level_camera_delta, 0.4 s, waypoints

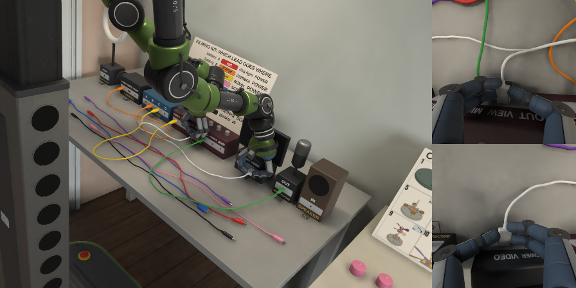R 242 713 1060, -15 99 7, -85 -16 50, 11, tips 0 -14 127, 12 12 130, -12 15 131. L 45 712 1237, 4 98 -19, -64 17 75, 10, tips 0 14 127, 12 -11 129, -12 -16 132. Base. Camera 742, 9 50 86, 98 -18 0

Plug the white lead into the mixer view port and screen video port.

R498501498500500500489t500511494i500491495m500488494 L505500506500500500490t500487492i500512493m500516491 B500500500
